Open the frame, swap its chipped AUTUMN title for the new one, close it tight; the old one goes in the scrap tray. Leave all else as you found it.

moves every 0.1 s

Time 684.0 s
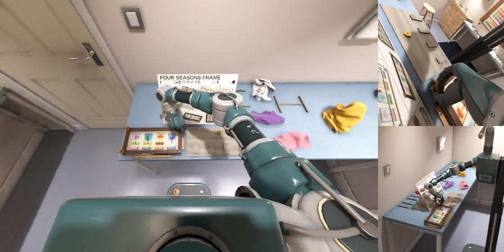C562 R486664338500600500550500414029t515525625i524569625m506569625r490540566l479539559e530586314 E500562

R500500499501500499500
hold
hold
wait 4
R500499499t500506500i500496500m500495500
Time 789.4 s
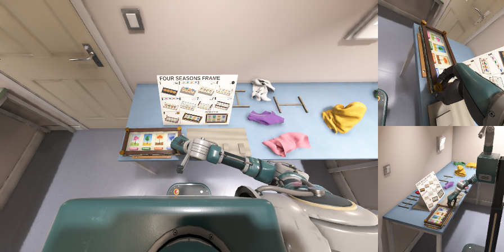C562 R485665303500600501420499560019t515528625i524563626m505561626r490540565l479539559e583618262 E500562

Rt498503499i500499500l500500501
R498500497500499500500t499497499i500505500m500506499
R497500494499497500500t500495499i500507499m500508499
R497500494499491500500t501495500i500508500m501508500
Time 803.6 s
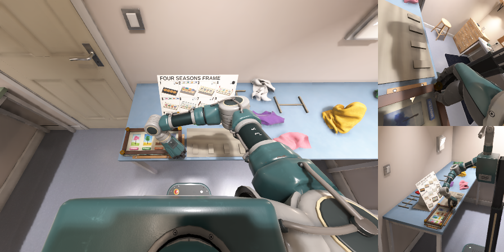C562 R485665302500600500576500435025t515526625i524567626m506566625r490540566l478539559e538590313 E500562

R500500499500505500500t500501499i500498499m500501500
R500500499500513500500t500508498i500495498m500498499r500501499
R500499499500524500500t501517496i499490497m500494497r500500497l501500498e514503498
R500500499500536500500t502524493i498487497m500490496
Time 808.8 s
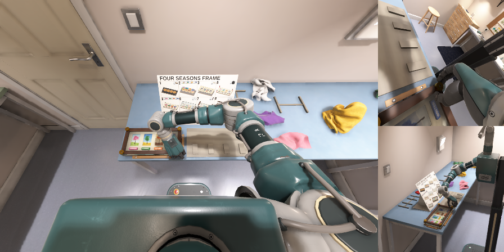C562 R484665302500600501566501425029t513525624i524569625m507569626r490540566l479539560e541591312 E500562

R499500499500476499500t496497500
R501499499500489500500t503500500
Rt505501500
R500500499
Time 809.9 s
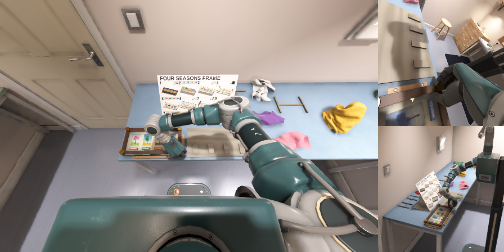C562 R485665303500600500577500436030t515524624i524570625m506569625r490540566l479539560e538590313 E500562

hold
Rt500504500i499496500m500496500
R499500499500501500500i499495500
R499500499500504500500t500504500i500495500m500496500
R499500499500508500500t500504500i500499500m500501500
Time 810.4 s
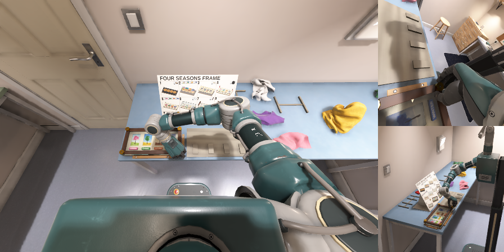C562 R485665303500600500574500433022t515528624i524566626m506566625r490540566l479539560e538590313 E500562

R500499499500518500500t501502500i500498500m500499500
R500500499500528500500t501509497i499495498m500495498r500501498l500501498
R501500499500540501500t502517494i498490497m500490496r500500497l500500497
R501500499500548501500t502518494i498490497m500490496r500500497l501500497e537509491
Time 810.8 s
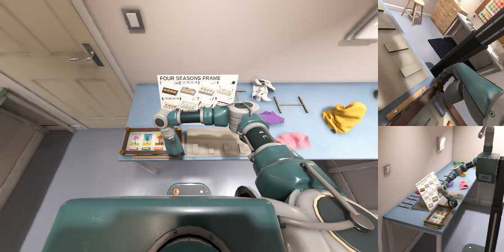C562 R485665302500600500534500406018t510532623i524563625m506566625r490540564l479539557e546593310 E500562

R501499498500551501500t505520493i498490497m500489496r500500497l501500497
R500499498500552500500t511520493i498490497r500500497
R499499497500553501500t514518494r500500497l500500498e546508480
R498499497500553501500t514518494m499489495r500500497l500500498
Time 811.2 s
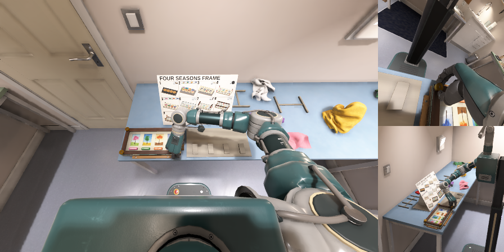C562 R485665302500600500458501409014t506534622i524561624m507565625r491540561l479539555e564597304 E500562

R500499497500553501500
R500499498500553501500t517518494i498493498m498487495r500501497l500501498
R499499499501553501500t522518494i499496498m497487495
R497499500501552501500t517514497m497487496
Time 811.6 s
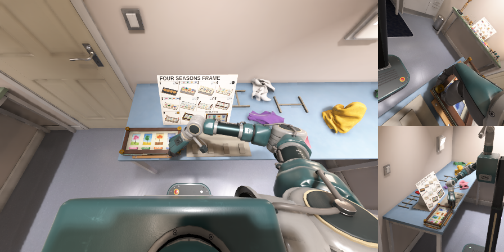C562 R485665301501600499407501464015t500534621i522557623m511571627r491541558l479540552e580600292 E500562

R497499500501552501500t519515498i500495499m495483495r499501499l500501499
R494500502502552501500t514514498i500498501m494483495
R494500506502553501500t509514496m494483494r499502499
R498500511503554500500t501489504i501509503m496494498r500499508l500499505
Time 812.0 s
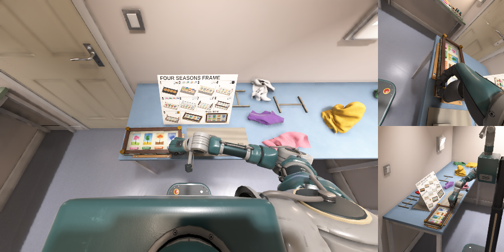C561 R483665299500600498404500528000t515545620i523555624m508561625r490542557l478541552e586610276 E500562

R502500511502539500500t500486504m498501500
R503502504501517499500t497485504i501506501m499502501r500499505
R503504501501504498500t494485503r500500502l500500502
Rt492484504m500501501r500500502l500500502
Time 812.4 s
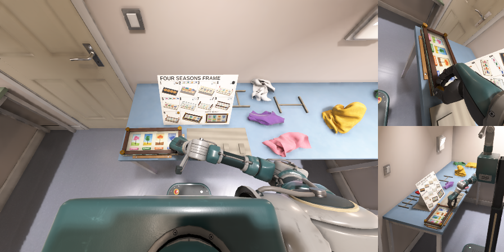C562 R484665301499600500420499560016t518531624i524562625m506562625r490540564l478540557e584617264 E500562

R501503499t492489502
Rm501500500
Rt500504499l501500501
R499500499500499500500t503502499i500505500m501504499
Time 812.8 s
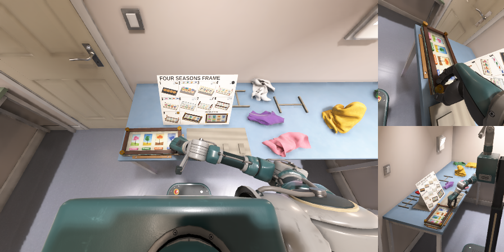C562 R484665301500600500420500560024t512524625i524563625m506564626r490540566l478540558e583617264 E500562

R498500498500497500500t503500499i500506500m500507499
R499501498500491499500l500499501
R499501498500481499500m500502500
R500500499500469500500
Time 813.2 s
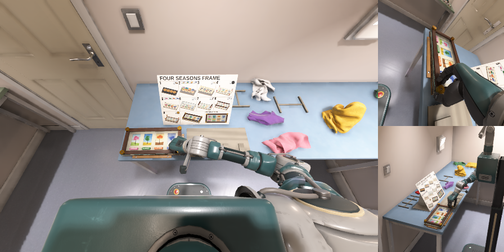C562 R484665301501600500412500547029t515525624i524568625m507570625r490540566l479539560e585614269 E500562

R500500499500458500500
R501500500500452499500
R501500501500451499500e490469547
R500500501499450500500
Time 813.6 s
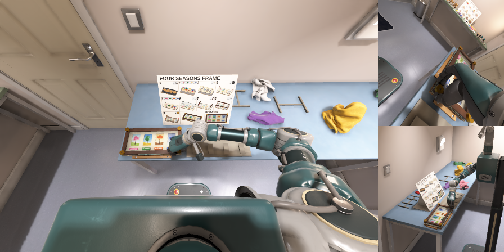C562 R485665301501600501404501473029t515525624i524568625m507568625r490540566l478539560e585601288 E500562

R500500500499449500500m499500501
R499500500499449499500m499501501
R499500499499449499500
R499500500499448499500
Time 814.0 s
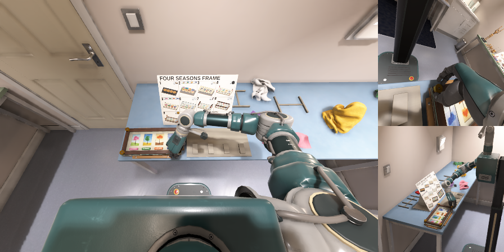C562 R485665302500600500449500414029t515525624i524568625m506568625r490540566l478539560e571596302 E500562

R499501500500448499500m501502501
R498501500500449499500t499500500
R498501500500449499500
R497501500500448499500
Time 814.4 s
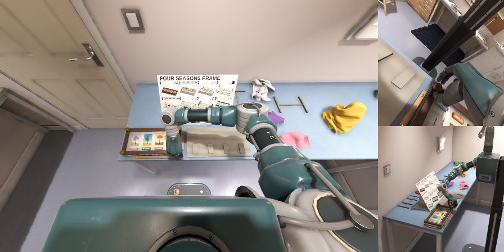C562 R485665302499600501523501403028t516526624i524568625m507569626r490540566l478539560e552593310 E500562

R497501500500448499500t498499500m500500499e457488512
R497501500500454498500t497499500
R498500499500466498500t498499500
R499499499500479499500t500499500
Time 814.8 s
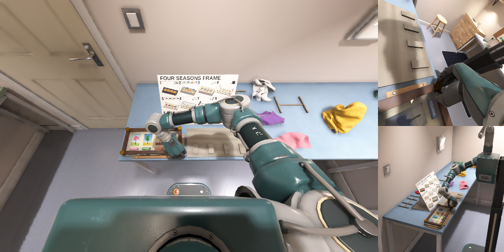C562 R485665303500600500574500433029t514525624i524569625m507569625r490540566l478539560e538589313 E500562

Rt501500500
R499500499500498500500
hold
hold
Rt500504500m500496500
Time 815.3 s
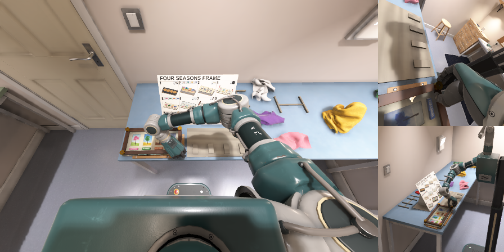C562 R484665303500600500577500436029t515525624i524569625m507569625r490540566l478539560e537588314 E500562

R499500499500502500500
R499500499500504500500t500504500m500496500
R500500499500507500500t500500499m500501500
R500500499500517500500t500506498i499496499m500498499r500500499l501500499
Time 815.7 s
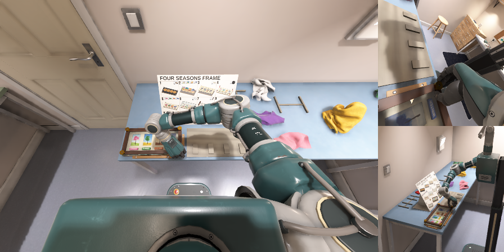C562 R484665303500600500573500431024t515528624i524569625m507566625r490540566l478539560e538589313 E500562

R500500499500529500500t501514496i499492498m499494498r500500497l501500498
R501500499500540500500t502522493i499488497m499489496l501500497e528506495
R501500498500548501500t502519493i499489497r500500497
R502499497500552501500t504519493i498489497m500492497r500500497l501500497
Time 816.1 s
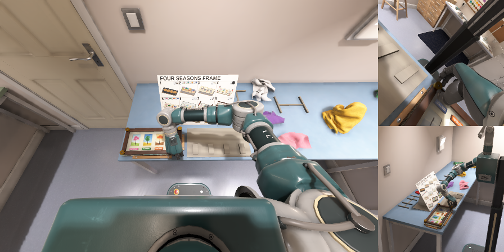C562 R485665302500600500525500403013t511534622i525565625m506560623r490540563l479539557e549592311 E500562

R502499496500552501500t508520493i497488497r500500497
R502499496500552500500t511520494r500500497l501501498e547508481
R502499496500553500500t512520493m500496499r500500497l500500498e547505478
R502500495500553501500t510518494i499489497m500495499l500500498e546505474
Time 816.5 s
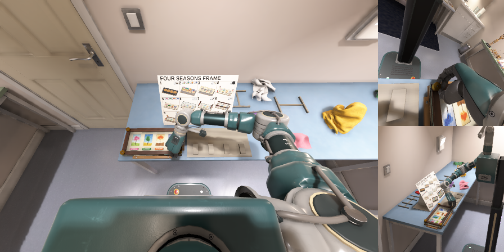C562 R485665302500600501440501420004t507540621i523563625m506555621r490540559l479539554e569596302 E500562

R503500495500553501500t510512497i499491498m500498501r500501497l500500498
R503499494500552501500t509505500i500494499m500500502
R501499493500552501500t511501501i499496499m500502501l500501499e531519460
R500499494500551501500t513500502i499496499m500500501r499501499e522528452
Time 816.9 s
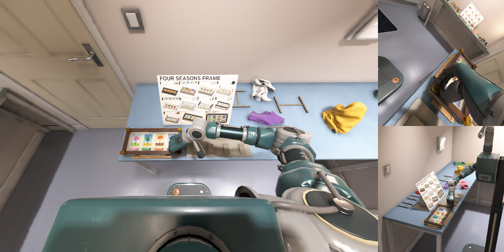C562 R484665302500600500401500485000t504543620i524560625m506556623r490541557l479540552e584600289 E500562

R500501493499551501500t512497503i499498500m500500501r499502500l500501500e512532449
R498502494499551500500t511495503i500499500m500500501r500501501l500501501e500535446
R498503493499552500500t511491504i500502500m500503500r500500503l500500502e488539442
R498502492500553500500t511488504m500504500r500499503l500500503e476540441
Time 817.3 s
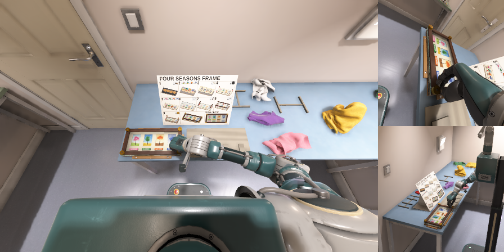C562 R484665302500600500413500550000t504547619i523559625m506558625r490542558l478541553e584615267 E500562

R497502492500553500500t506483505i500503501m500504500r500498508l501498507e465539443
R497503492500553500500t508479507i500502501e455535447
R497503492499535500500t509475508
R499505497500514499500t511478506l500500501
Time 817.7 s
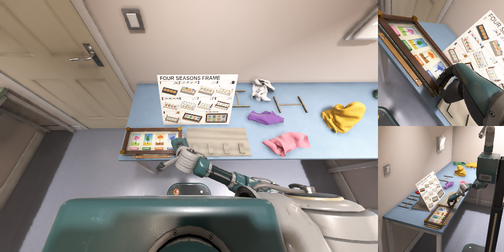C561 R484664302499600501466499594005t508542621i523562625m506562625r490540566l479539560e570628249 E500562

R499505497t513477506
Rt515476505
Rt515475505
Rt514474504
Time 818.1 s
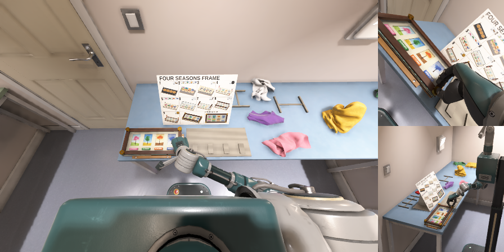C562 R484664303500600501467499594009t513538622i523562625m506562625r490540566l479539560e568628248 E500562

Rt515473504
R499500499500500500500t515472504
Rt516472504
Rt513473503
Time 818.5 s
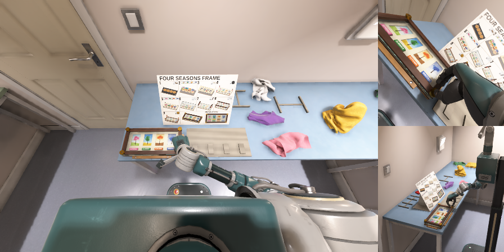C562 R485663304500600503468498595015t517532624i523562625m506562625r490540566l479539560e569628248 E500562

hold
R496502491t511476502
Rt510475502i500502500m500502500
R496501491t510468500i500507500m500507500
R496498492t510466500i500507500m500507500
R496495492499498500500t509465499
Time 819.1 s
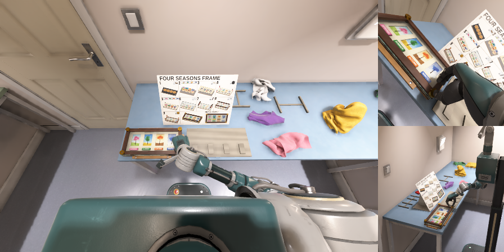C562 R485663304500600503468497595021t518530624i523566625m506566625r490540566l479539560e569628248 E500562

R498491494500497500500t500488499
R499493496499494500500t491516500
R499497495498490499500t490523500
R499499493498489499500t493518500
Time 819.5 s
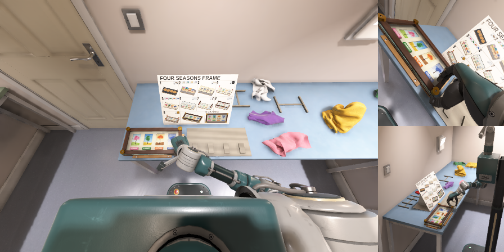C562 R484660302500600501459500591040t518514625i524569625m506570625r490540566l479539560e571627250 E500562

R499500492499490500500t497509499
R498500493499493500500
hold
R499500499500499500500
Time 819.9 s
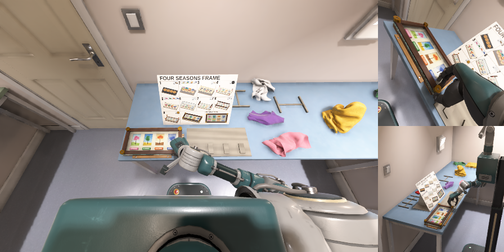C562 R484660300500600499450501586031t515523624i524569625m506570625r490540566l479539560e573626252 E500562

hold
hold
R499499499500499500500
R499500500500494500500
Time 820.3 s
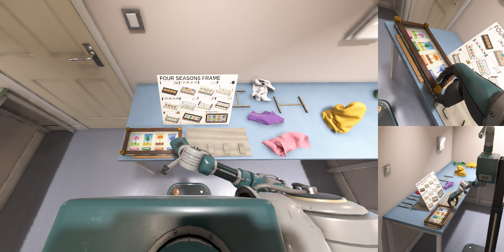C562 R484660300500600499449501586031t515523624i524569625m506570625r490540566l479539560e574626252 E500562

R500501500500486500500
R501502500501475500500
R501502500501466500500
R502503501500460500500
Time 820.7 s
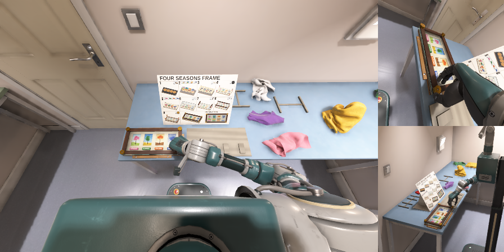C562 R485661300501600500418500557031t515523624i523569625m506570625r490540566l479539560e582619261 E500562

R502503502500457500500
R501502501500463500500
R500502500500472501500
R500504499500483501500
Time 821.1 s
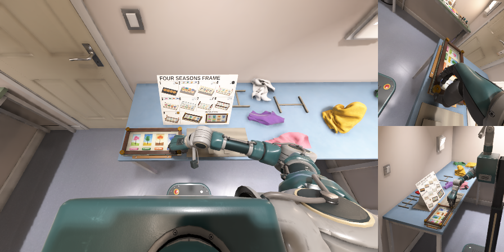C562 R485662301500600501401500512031t515523624i523569625m506570625r490540566l479539560e588608276 E500562

R500506500500493500500
R500508500
R499508499
R499506499
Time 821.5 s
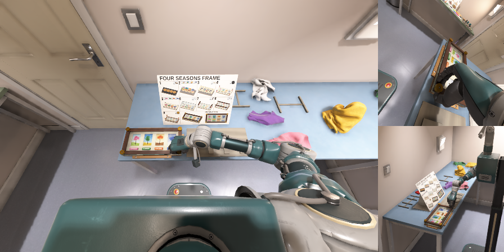C562 R486665301500600500400500509031t515523624i523569625m506570625r490540566l479539560e587607277 E500562

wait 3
Ri500501500
hold
hold
Rt500504500i500495500m500496500
R499499500500501500500
Rm500496500
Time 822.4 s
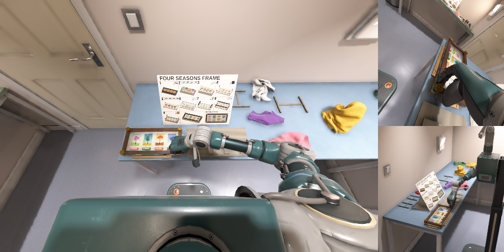C562 R486665301500600500400500509025t515526624i524566625m506567625r490540566l479539560e587607277 E500562

R499499499500502500500t500503500i500496500m500496500
R499499499500505500500t500503500m500496500
R499499499500510500500t500503500m500497500
R499500499500518500500i500498499
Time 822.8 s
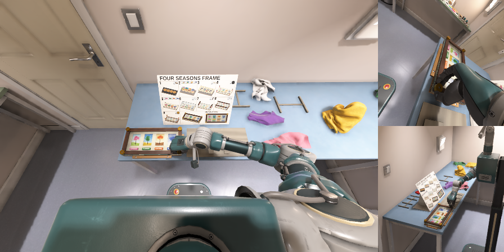C562 R486665301500600500402500517020t515528624i524563626m506564626r490540566l479539560e587609275 E500562

R498500499500526500500t501512497i499493498m500494498r500501498l500501498
R498499499500530500500t502521493i498489496m500490495r500500497l501500497
R498499499500531500500t503524491i498489496m499488494r500500497l501500497e489521469
R498499500500531500500t504524491i498489496m499486494r500500497l501501497
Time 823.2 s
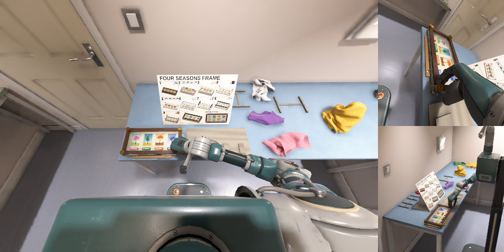C562 R485665301500600499417500556015t513531623i523560624m507564625r490540563l479539557e584617263 E500562

R498499501501531500500t506523492i499490497r500500497l501500497
R499499501501531500500t508523492r500500497l500500498
R499500499500497500500t510522492i499494498r500500497l500500498
Rt512522492r500501497l500500498
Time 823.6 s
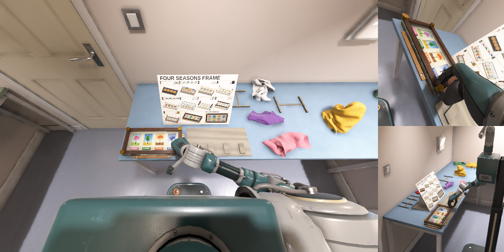C561 R485665301499600500435500576014t509531623i524557624m506564626r490540560l479539554e579623255 E500562

R500500500
Rt510522492r500501498l500501498
hold
Rt509519494i498494498m499487494
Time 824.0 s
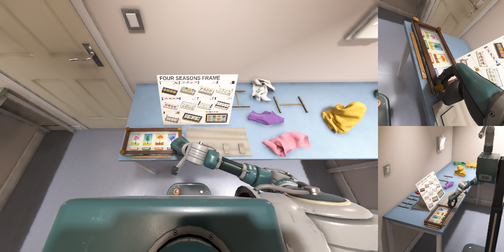C562 R485665301499600499430500571015t512531624i524558624m506564626r490541557l479540552e580622256 E500562

Rt504508498i499497499m500494498l500500501
Rt500499500i500501500m500501500r500500501l500499501
Rt500499500
Rt500499500i500502500m500502500
Rt501499500i500503500m500502500
Rt501496500i500506500m500504500
Rt502490500i500512501m500509500r500499504l501500502
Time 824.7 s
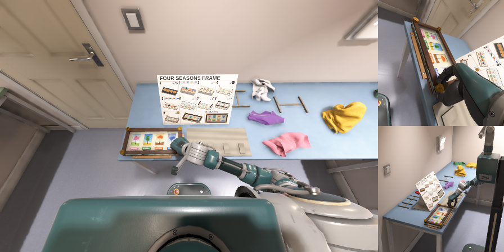C562 R485665301499600499430500572024t512527624i524564624m506569626r490541558l478540553e580622256 E500562

Rt502486501i500516501m500513500l500501504
Rt502489500m500509499l500499505
Ri500507500r500500502
Rt501498500i500503500r500500502l501499503
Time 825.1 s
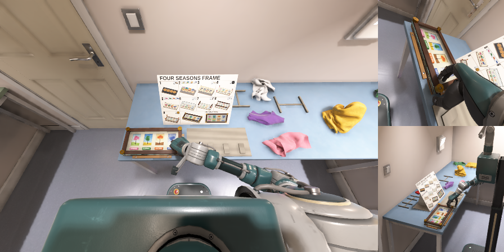C562 R485665301499600499430500572049t514514624i524578625m506579625r491540563l478539558e580622256 E500562

hold
Rr500500502
Rr500500502
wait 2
R499499499r499500501
R499498499
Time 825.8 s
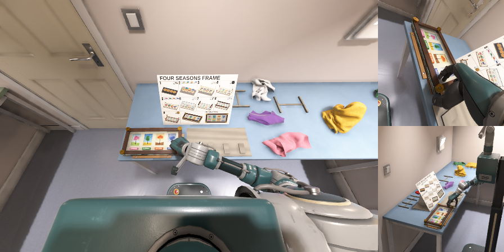C562 R485665301499600499430500572050t515514624i524579625m506579625r490540566l479539559e580622256 E500562

R499493499
R500486499
R501480500
R502476500500501500500
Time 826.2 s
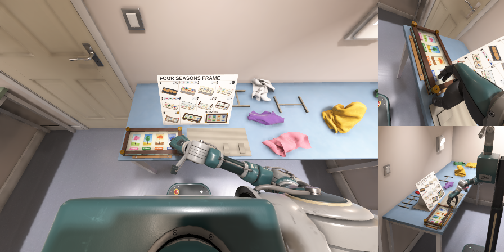C562 R485658301499600499430500572050t515514624i524579625m506579625r490540566l479539559e580621257 E500562

R510473501500509500500
R520472503500519499500e503500493
R527472503500526499500e502501490
R530472504500528499500
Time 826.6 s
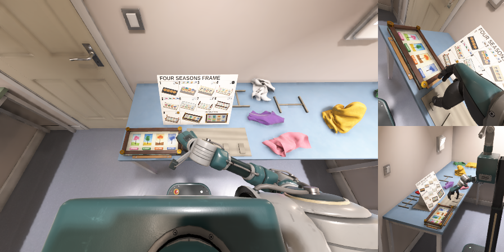C562 R495646303499600500454500589050t515514624i524579625m506579625r490540566l479539559e581621255 E500562

R525477504500523499500
R517484503500516499500
R508492501500509499500
R502497500
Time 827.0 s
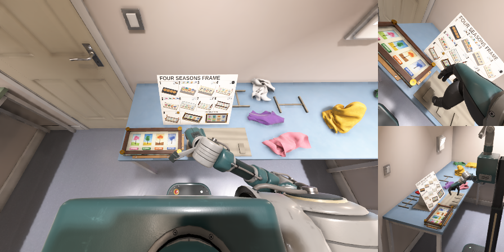C562 R501640304500600500473500596050t515514624i524579625m506579625r490540566l479539559e580622253 E500562

R500499499
hold
R500500499500501500500
hold
hold
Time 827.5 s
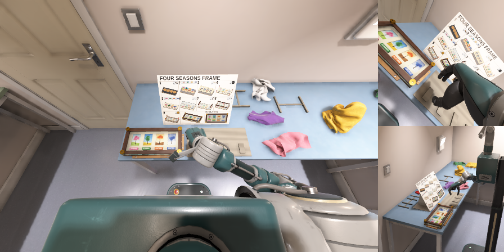C562 R502640304500600500474500597050t515514624i524579625m506579625r490540566l479539559e580622253 E500562

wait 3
R498499499
hold
hold
R499500499
